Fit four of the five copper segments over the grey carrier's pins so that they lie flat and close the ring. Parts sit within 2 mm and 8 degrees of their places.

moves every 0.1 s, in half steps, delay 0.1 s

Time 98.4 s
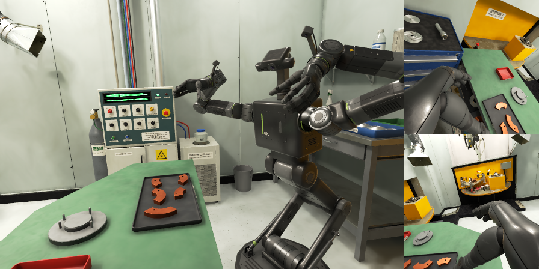C511 R482506516471559425405474516096t515488623i521606624m504606625r487607622l472604602e499525612 L554507409417555511501481598096t515512623i521394624m504394625r487393622l472396602e667498412

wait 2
Li501500500r500511501l500502501
Li502500500m501500500r500542494l502524507
Lm502500500r502564467l506554496
Lr503551448l507561468
Li501500500l505539455
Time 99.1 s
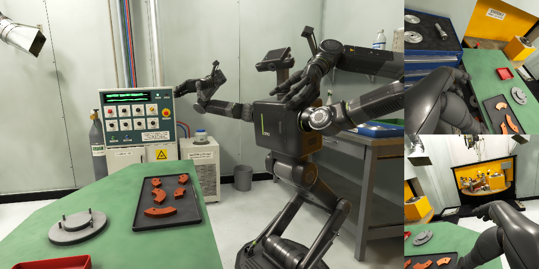C511 R482506516471559425405474516096t515488623i521606624m504606625r487607622l472604602e499525612 L554507409417555511501481598096t515512623i523395624m505394625r488437614l474423609e667498412

Lr501504479l501511465
Ll500499483
Lr500500495
Ll501500497
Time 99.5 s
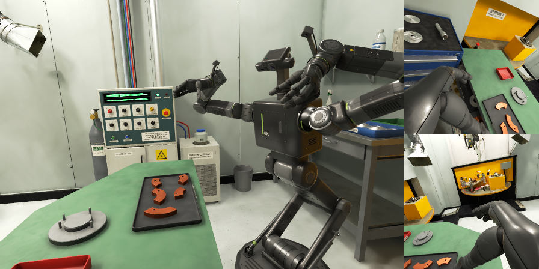C511 R482506516471559425405474516096t515488623i521606624m504606625r487607622l472604602e499525612 L554507409418555511501481598096t515512623i524395624m506394625r490461571l478461564e667498412

L501500494r500499497
L502500484502502500500
L502500472504506503500e504532484
R498498500 L504502462506508503500e505544479
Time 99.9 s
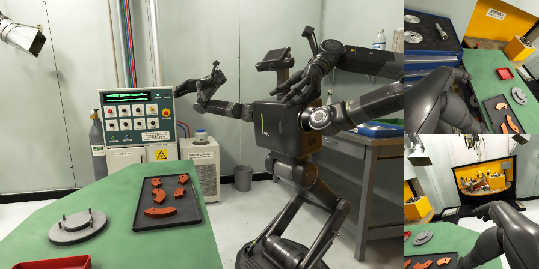C511 R482506516471559425405473516096t515488623i521606624m504606625r487607622l472604602e499525612 L554507409418555511501481598096t515512623i524395624m506394625r490460567l479461560e667500412

L503508454506510503500e502554474
L500516447506514501500e495566467
L492524444506518501500e487574464
L484534443506522501500e478582460
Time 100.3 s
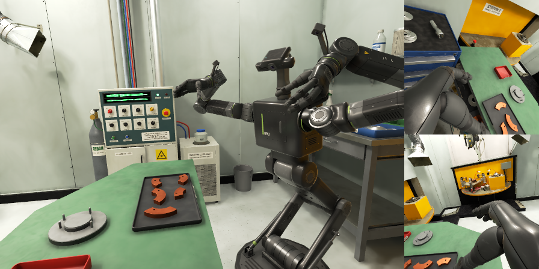C511 R482506516471559425405473516096t515488623i521606624m504606625r487607622l472604602e499524612 L555508402417553518507477597096t515512623i524395624m506394625r490460567l479461560e667510407

L472544445504526501500e466588456
L456552453500532500500e450588454
L438562466498538498500e434588454
Re498500500 L420570482494546497500e416582455
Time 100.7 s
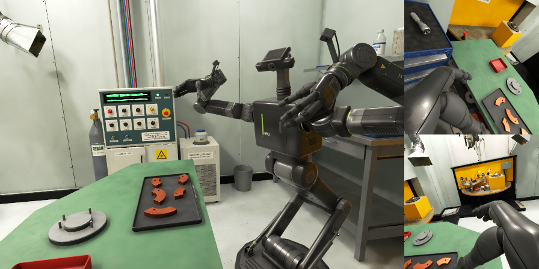C511 R482506516471559425405473516096t515488623i521606624m504606625r487607622l472604602e499525612 L550516390422552535525474593096t515512623i524395624m506394625r490460567l479461560e661526398

L403572500488550496500e401572459
L386570521482556497500e386556465
L376566544474558496500e373542471
L369560563468562495500e366524480
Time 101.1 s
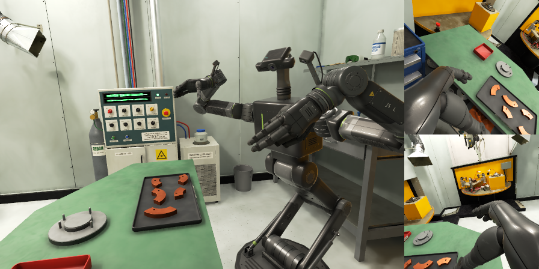C511 R482506515471560425405474516096t515488623i521606624m504606625r487607622l472604602e499525612 L534530390439557555554478582096t515512623i524395624m506394625r490460567l479461560e643541390

L373554580462562494500e360508489
L377546591458562496500e363488498
L384540596452562495500e367474508
R502498502 L394534597448560496500e372460517
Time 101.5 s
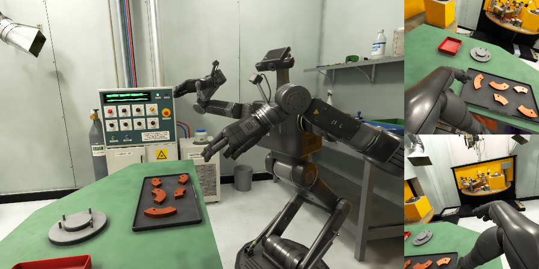C511 R482506515471559425405473516096t515488623i521606624m504606625r487607622l472604602e499525612 L513541401463570561580490560096t515512623i524395624m506394625r490460567l479461560e616543387

L409526594448556496500e385452525
L423522583448552498500e396448531
L435516571448548498500e410448535
L444512560450542499500e422446537
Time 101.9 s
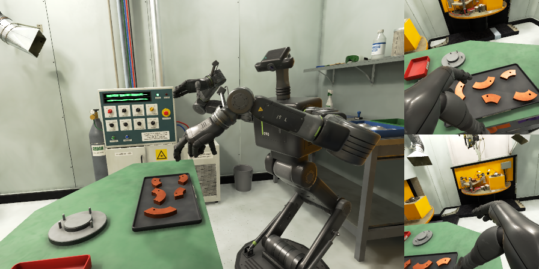C511 R482506516471559425405474516096t515488623i521606624m504606625r487607622l472604602e499525612 L492549420490591541598501521096t515512623i524395624m506394625r490460567l479461560e593535392

L456508548454536499500e438448535
L466504537460530498500e451452533
L474500526468524499500e461462529
L483498518476518498500e472474522
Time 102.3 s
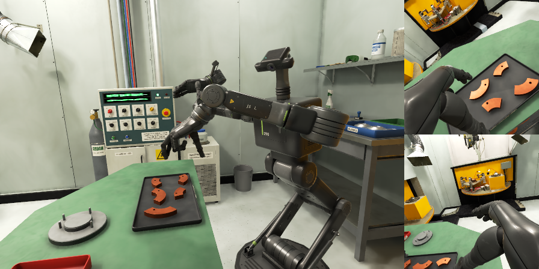C511 R482506516471559425405474516096t515488623i521606624m504606625r487607622l472604602e499525612 L482551429499599512600502494096t515512623i524395624m506394625r490460567l479461560e579525399

L491498509484512500500e482482515
L497498504
L500498500
hold
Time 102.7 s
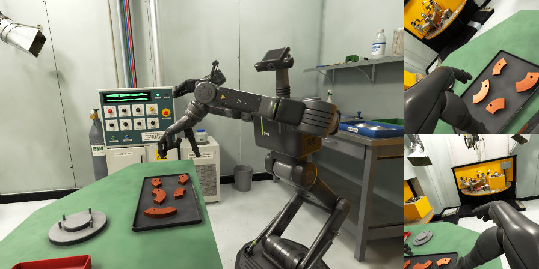C511 R482506516471559425405474516096t515488623i521606624m504606625r487607622l472604602e499525612 L479551431500600500599500485096t515512623i524395624m506394625r490460567l479461560e575521402

hold
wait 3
L506496499
hold
hold
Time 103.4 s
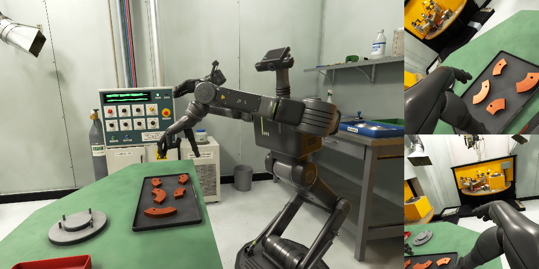C511 R482506516471559425405474516096t515488623i521606624m504606625r487607622l472604602e499525612 L479552431500600500599500485096t515512623i524395624m506394625r490460567l479461560e575521402

L502496500
hold
Li500502501
L504508501t500494501i500509501m500506500
L504524501t500489501i500514501m500512500
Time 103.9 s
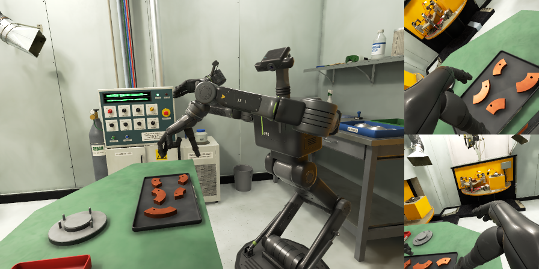C511 R482506516471559425405474516096t515488623i521606624m504606625r487607622l472604602e499525612 L480551431500600500599500485096t515512623i524396625m506394625r490460567l479461560e575521402

L504548499t500489501i500512500m500512500
L502566498t500488500i500510499m500512500
L502564498t500487500i500511500m500512500
L502550500t500487500i500512500m500512500
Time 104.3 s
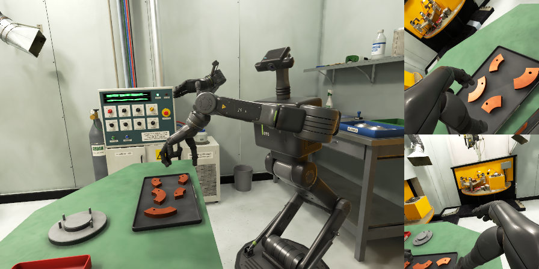C511 R482506516471559425405474516096t515488623i521606624m504606625r487607622l472604602e499525612 L480559431500600500599500485075t515500624i524411625m506407625r490460567l479461560e576525401

L502526500t500487500i500506500m500512500
Lt500496500i500505500m500505500
Lt500497500i500504500m500505500
Lt500497500i500503500
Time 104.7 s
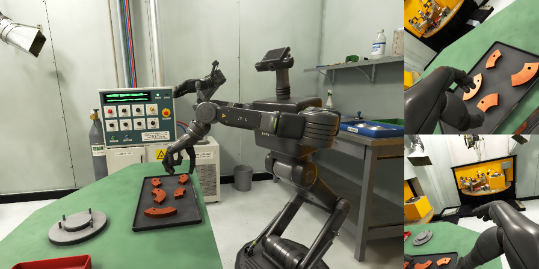C511 R482506516471559425405474516096t515488623i521606624m504606625r487607622l472604602e499525612 L480566431500600500599500485049t515485624i524422625m506421625r490460567l479461560e576528400

Lt500497500i500501500r500500499l500500499
L502502500t500499500
L498518502t500497500i500502500m500502500
L492538501498500500500t500499500i500501500m501500500e493514503
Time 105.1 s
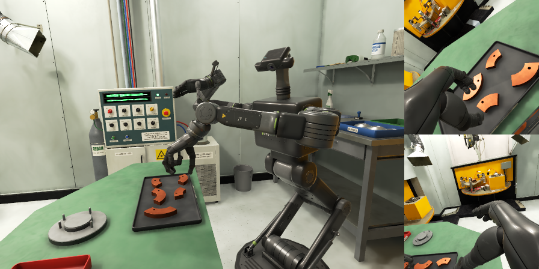C511 R482506516471559425405474516096t515488623i521606624m504606625r487607622l472604602e499525612 L480567431500600500599500485044t515483624i524424625m506424625r490460566l479461559e576528400

L488552500l500500501e491518505
L488556502i500499500e491522505
L491556503500502502500e493526503
L496552501
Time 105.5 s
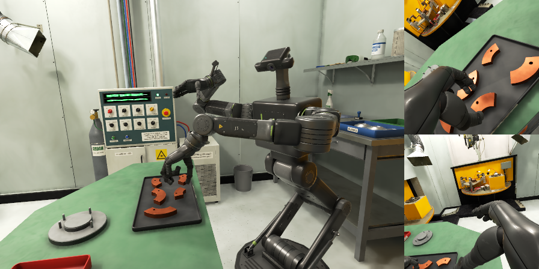C511 R482506516471559425405474516096t515488623i521606624m504606625r487607622l472604602e499525612 L477577432501600500599499485042t515482624i524425625m507424625r490460566l479461560e575532401

L498540500
L500530500500500500500t500497500i500503500m500504500
L502514500t500491500i500509500m500509500
L502508500t500488500i500512500m500512500
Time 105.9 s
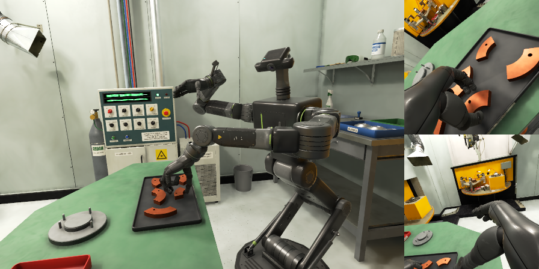C511 R482506516471559425405474516096t515488623i521606624m504606625r487607622l472604602e499525612 L476585432500600499599500484039t515481624i524426625m507426625r490460566l479461560e574536401

Lt500489500i500512500m500511500
Lt500498499i500501499m499501499l500500499
Lt501492497i499502498m499502498r500499498l500500498
Lt501485495i499505498m499505497r500500497l501500497
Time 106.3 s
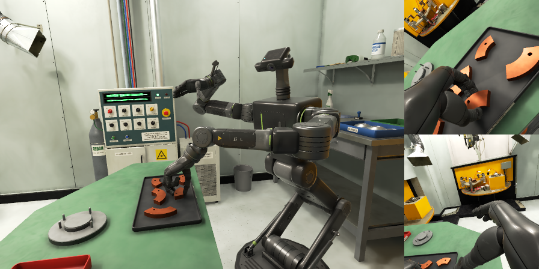C511 R482506516471559425405474516096t515488623i521606624m504606625r487607622l472604602e499525612 L476585432500600499599500484026t515475625i524434626m507434626r490460566l479461560e574536401

Lt501484495i499507498m500507497r500500497
Li499508498m500508497r500500497l501499497
Lt501485496r500500497
L502482500i499508498r500500497l500500498
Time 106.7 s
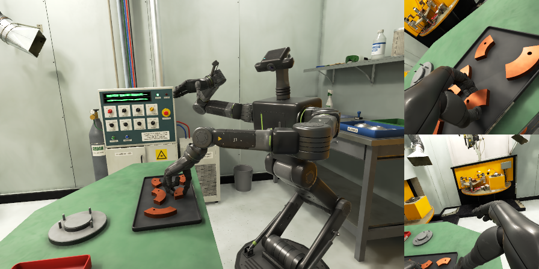C511 R482506516471559425405474516096t515488623i521606624m504606625r487607622l472604602e499525612 L476585432500600499599500484024t515473624i524433625m506433625r490460562l479460556e574537401

L502458500r500500497l500500498
L502434500
L502426500r500499497l500499498
L502436500
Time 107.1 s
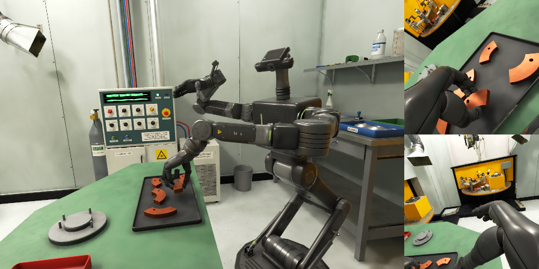C511 R482506516471559425405474516096t515488623i521606624m504606625r487607622l472604602e499525612 L476580432500600499599500484024t515473624i524433625m506434625r490460559l479460554e574534401

L502454500
L502476498r499499499l500499498
hold
hold
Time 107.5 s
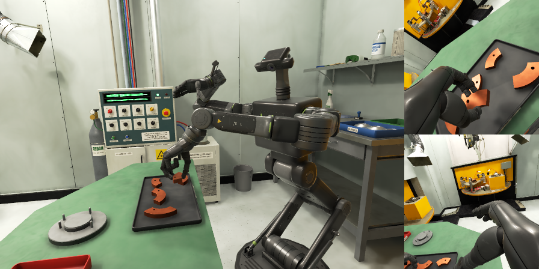C511 R482506516471559425405474516096t515488623i521606624m504606625r487607622l472604602e499525612 L476571432500600499599500484024t515473624i524433625m506434625r490459557l478459551e574530402

L504496501m500507498r500498499
hold
B501501499
B505506493
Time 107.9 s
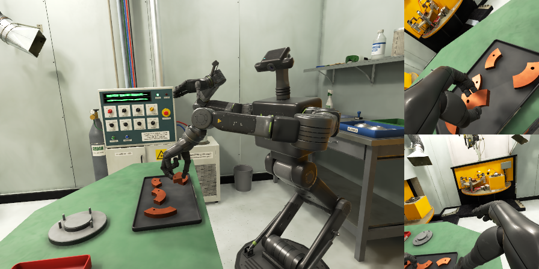C511 R482506516471559425405474516096t515488623i521606624m504606625r487607622l472604602e499525612 L476571432500600499599500484024t515473624i524433625m507433625r490457556l478458551e574530402

B513514482
B522523468
B531532457
B538539448
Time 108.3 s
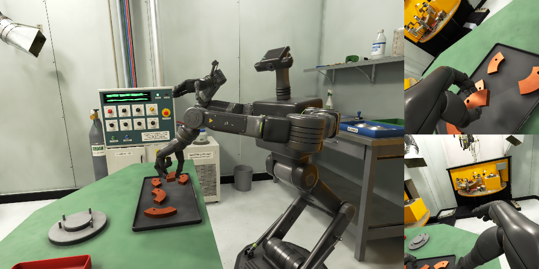C511 R480506515466559427406474522096t515488623i521606624m504606625r487607622l472604602e501525610 L469570432500600499598500478024t515473624i524433625m507433625r490457556l478458551e566530396

B543544441
B547547436
B548548434
B547546437
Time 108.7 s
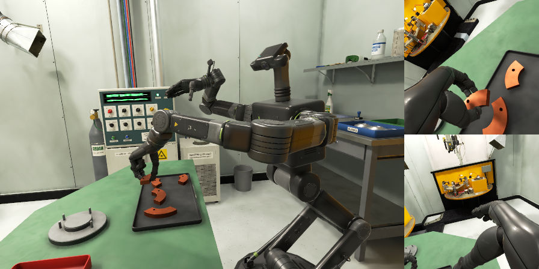C511 R472506511454559434411473538096t515488623i521606624m504606625r487607622l472604602e509525602 L447570431500600499592500462024t515473624i524433625m507433625r490457556l478458551e539530381

B543543441
B538539448
B531532456
B523524467
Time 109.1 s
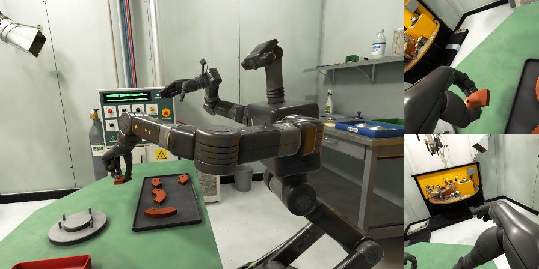C511 R464506509444560442419474552096t515488623i521606624m504606625r487607622l472604602e517525593 L426571434500600500585500447024t515473624i524433625m507433625r490457556l478458551e508530370

B514515480
hold
hold
hold
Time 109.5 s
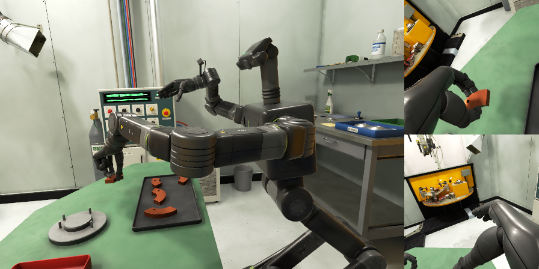C511 R461506509441560445421474556096t515488623i521606624m504606625r487607622l472604602e519525589 L420571436500600500582500443024t515473624i524433625m507433625r490457556l478458551e495530366

hold
hold
hold
hold
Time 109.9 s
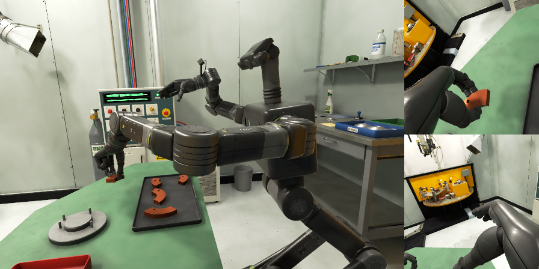C511 R462506509441559445421474556096t515488623i521606624m504606625r487607622l472604602e519525589 L421571436500600499582500443024t515473624i524433625m507433625r490457556l478458551e496530367

hold
hold
hold
hold
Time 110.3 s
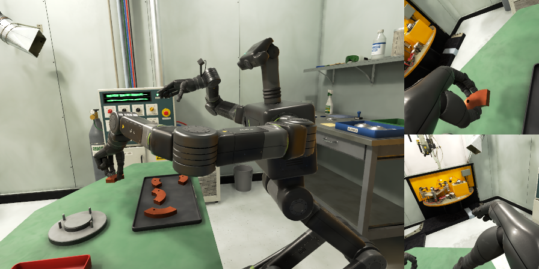C511 R462506509441559445421474556096t515488623i521606624m504606625r487607622l472604602e519525589 L421571436500600499582500443024t515473624i524433625m507433625r490457556l478458551e496530367

L494496485
L485496465500502500500
L471496437
L460498415502502500500
L454498402502502500500
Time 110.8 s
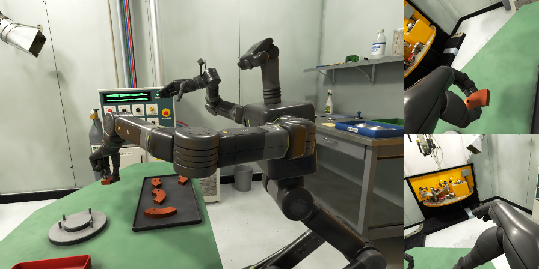C511 R462506509441559445421474556096t515488623i521606624m504606625r487607622l472604602e519525589 L418570430500600499582500443024t515473624i524433625m507433625r490457556l478458551e496531365

L451498398502502500500
L452506400500502500500
L454516404500502500500
L460524417500504500500e489508519
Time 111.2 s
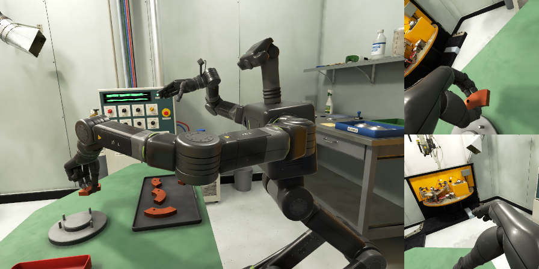C511 R462506509441559445421474556096t515488623i521606624m504606625r487607622l472604602e519525589 L408571411500600500581500442024t515473624i524433625m507433625r490457556l478458551e497534364

L468526430
L479520454
L489512476
L497504491500500500500
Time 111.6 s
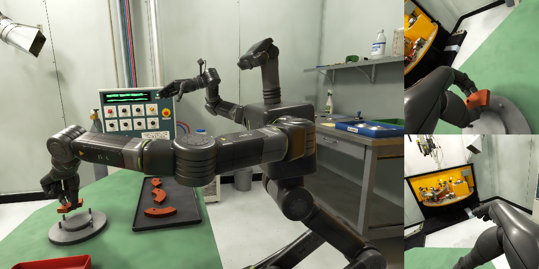C511 R462506509441559445421474556096t515488623i521606624m504606625r487607622l472604602e519525589 L401576398501600501580500440024t515473624i524433625m507433625r490457556l478458551e495536367

hold
hold
hold
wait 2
L502494500
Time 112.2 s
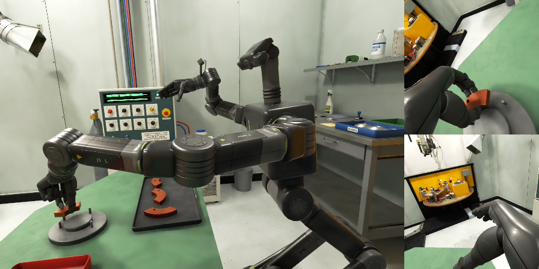C511 R462506509441559445421474556096t515488623i521606624m504606625r487607622l472604602e519525589 L401577397501600501580500440024t515473624i524433625m507433625r490457556l478458551e494536368

hold
hold
hold
L504498501500500502500
hold
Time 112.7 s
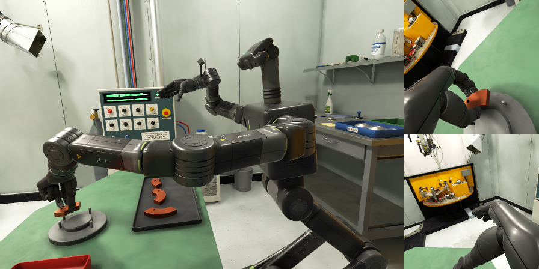C511 R462506509441559445421474556096t515488623i521606624m504606625r487607622l472604602e519525589 L401577397501600501580500440024t515473624i524433625m507433625r490457556l478458551e494536368

L504500499
L502500498500500502500
L502504498
L502508498
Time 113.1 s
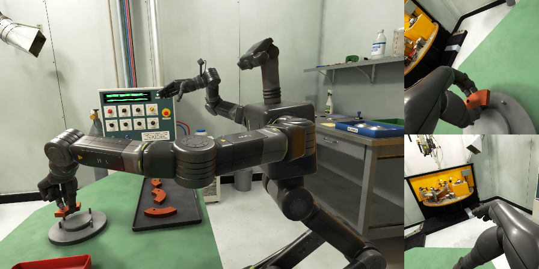C511 R462506509441559445421474556096t515488623i521606624m504606625r487607622l472604602e519525589 L401578397500600500580501440024t515473624i524433625m507433625r490457556l478458551e495537367

L504510499
L504510499
hold
hold
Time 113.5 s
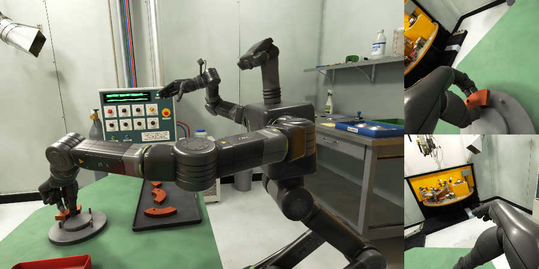C511 R462506509441559445421474556096t515488623i521606624m504606625r487607622l472604602e519525589 L401580397499600500580501440024t515473624i524433625m507433625r490457556l478458551e495538367

L502496500i499508498m499508497
hold
hold
Lt501492498i499504499m500504498
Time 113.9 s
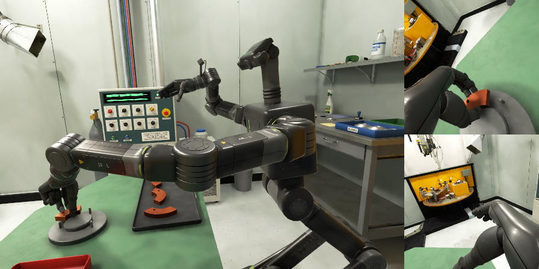C511 R462506509441559445421474556096t515488623i521606624m504606625r487607622l472604602e519525589 L401580397499600500580501440024t515473624i524433625m506434625r490457556l478458551e495538367

Lt500499500i500499500m501500500
Lt500501500m500499500
Lt500502500i500498500m500498500
Lt500502500i500498500m500497500
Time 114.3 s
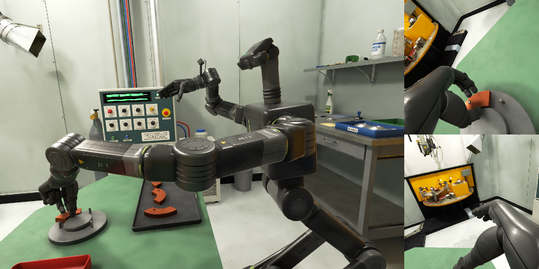C511 R462506509441559445421474556096t515488623i521606624m504606625r487607622l472604602e519525589 L401580397499600500580501440026t515474624i524432625m507432625r490457556l478458551e495538367

Lt500508500i500493500m500492500r500501502l500501501
Lr500502506l500502505
Lr500502504l500501504
Li500498500r500502506l501501506
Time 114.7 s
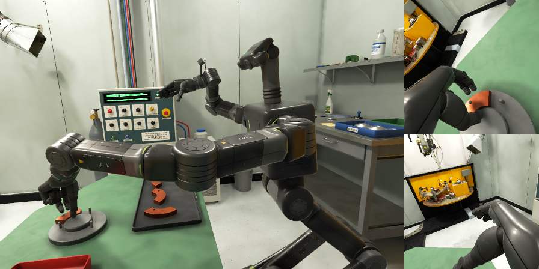C511 R462506509441559445421474556096t515488623i521606624m504606625r487607622l472604602e519525589 L401580397499600500580501440040t515480624i524426625m506425625r490458559l478460554e495538367

Lr500501505
Ll501501504
Ll500500502
Lr500500501l500500501
Lr500500501
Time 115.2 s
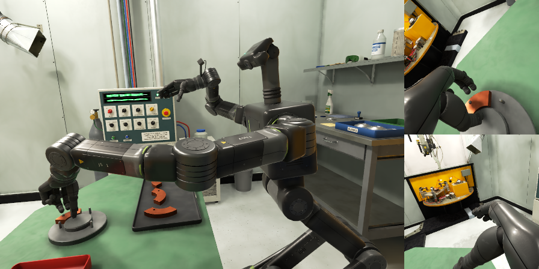C511 R462506509441559445421474556096t515488623i521606624m504606625r487607622l472604602e519525589 L401580397499600500580501440042t515482624i524425625m506424625r490460566l479461559e495538367

hold
L504490499500498500500
L504478501500492500500
L515466506500484500500
L538462518500474500500
L564468532500466500500
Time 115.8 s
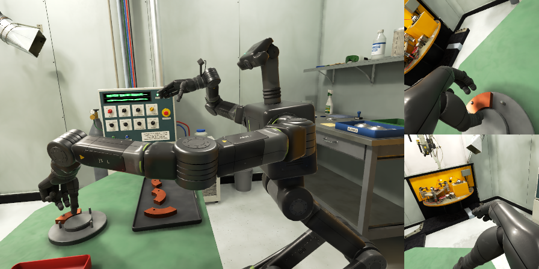C511 R462506509441559445421474556096t515488623i521606624m504606625r487607622l472604602e519525589 L402577397500600500583501444042t515482624i524425625m506424625r490460566l479461559e496536365

L587476543500462500500e546472436
L598490551500462500500e545474446
L601494554500462500500e539478457
L601498554500462498500e526482474
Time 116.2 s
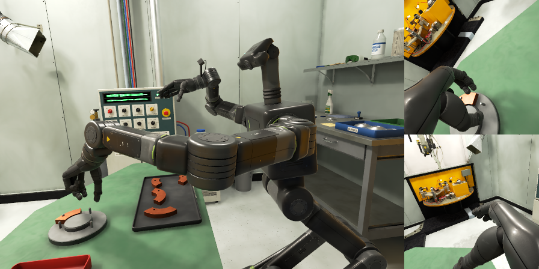C511 R462506509441559445421474556096t515488623i521606624m504606625r487607622l472604602e519525589 L414573403499600500592501462042t515482624i524425625m506424625r490460566l479461559e505532353

L601498554500462498500
L601498554502462498500
L601498554502464498500
L601502552500464498500
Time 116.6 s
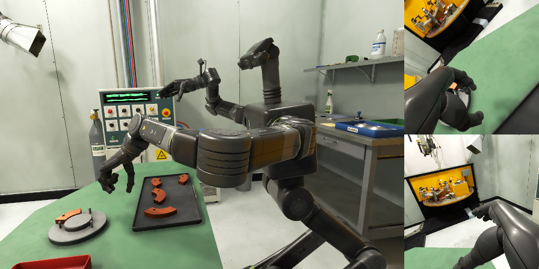C511 R462506509441559445421474556096t515488623i521606624m504606625r487607622l472604602e519525589 L433573413499600499599501486042t515482624i524425625m506424625r490460566l479461559e509529349

L601506554498464498500e478482525
L594512550498462498500
L579516542500462498500
L556516531501466496500
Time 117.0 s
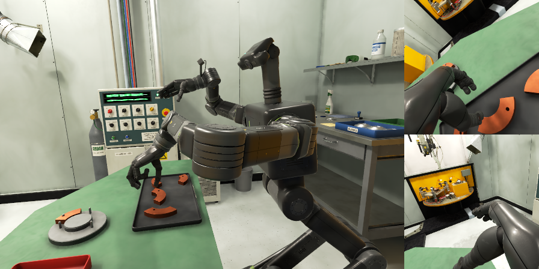C511 R462506509441559445421474556096t515488623i521606624m504606625r487607622l472604602e519525589 L454574424499600500599501513042t515482624i524425625m506424625r490460566l479461559e506527353

L536512518501472496500
L517504509498480498500
hold
hold
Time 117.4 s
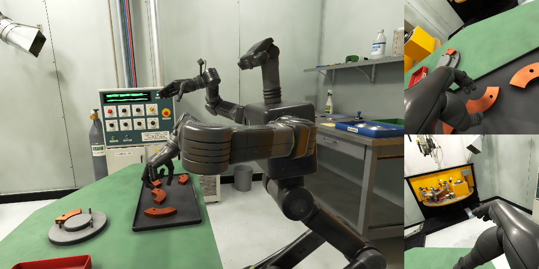C511 R462506509441559445421474556096t515488623i521606624m504606625r487607622l472604602e519525589 L461576429500600500595500531042t515482624i524425625m506424625r490460566l479461559e501527359

L502500498
hold
L502502498
L502516498
L503532496502502498500
